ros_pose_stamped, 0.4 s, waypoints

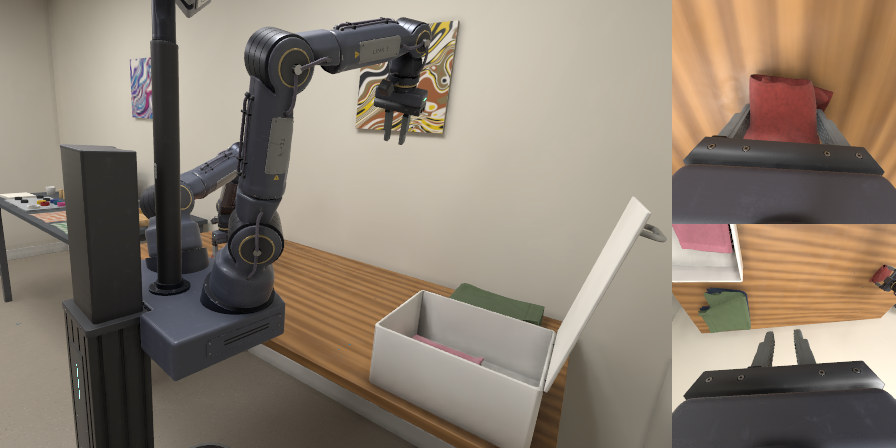R 397 -299 565, 36 27 -89, -28 94 17, 28. L 447 510 16, 0 0 -100, 100 -4 0, 86. Base. Camera -393 -804 550, 74 63 -23, 66 -75 8
right_pose: {position: {x: 0.3974, y: -0.2992, z: 0.5647}, orientation: {x: -0.122, y: 0.965, z: 0.114, w: 0.200}}
right_gripper: {position: 0.0275}
left_pose: {position: {x: 0.4466, y: 0.5104, z: 0.0155}, orientation: {x: 0.720, y: 0.694, z: 0.002, w: 0.000}}
left_gripper: {position: 0.0864}
base: {forward: 0.0000, left: 0.0000, turn_left: 0.000}

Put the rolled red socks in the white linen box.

left_pose: {position: {x: 0.4458, y: 0.5107, z: 0.0147}, orientation: {x: 0.723, y: 0.691, z: -0.001, w: 0.000}}
left_gripper: {position: 0.0834}
